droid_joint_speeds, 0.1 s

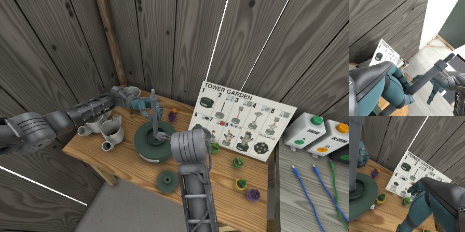R joints 13 14 -35 118 -3 -91 37, 480 -83 251, 0 0 -100, 100 0 0, 96, tips 15 -12 123, 21 106 124, 4 106 125, -13 107 122. L joints 26 19 -20 54 122 -83 -21, 516 111 248, -54 -84 -1, -83 54 -13, 14, tips 15 -30 124, 19 -59 125, 5 -58 125, -12 -56 122. Torso joints 491. Base. Camera 202 -142 779, 54 28 -79, 52 -85 5

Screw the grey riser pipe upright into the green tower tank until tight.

[0.00, 0.00, 0.00, 0.00, 0.00, 0.00, 0.00, 0.00, 0.000, 0.000, 0.000, 0.000, 0.000, 0.000, 0.000, 0.000, 0.000, 0.000, 0.000, 0.000, 0.75, -0.27, -0.28, -1.21, -0.14, -0.81, -0.35, 1.00, 0.000, 0.000, 0.000, 0.000, 0.000, 0.000, 0.000, 0.000, 0.000, 0.000, 0.000, 0.000, 0.000, 0.000, 0.000, 0.00]
